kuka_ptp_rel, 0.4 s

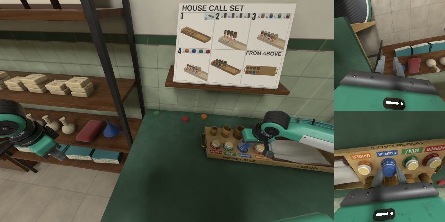R joints 61 88 -74 127 69 -70 54, 451 -440 892, 26 -4 -96, 19 98 1, 37. L joints 111 76 -107 132 90 -84 19, 438 339 1000, 13 -1 -99, 59 81 7, 24. Torso joints 614. Base. Head -8 40. Camera 137 -12 1415, 76 -11 -64, -14 -99 0

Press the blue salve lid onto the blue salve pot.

R: PTP_REL {A1 -0.26, A2 -0.04, A3 -0.15, A4 -0.12, A5 -0.27, A6 0.33, A7 0.04}
R: GRIP(27.0)
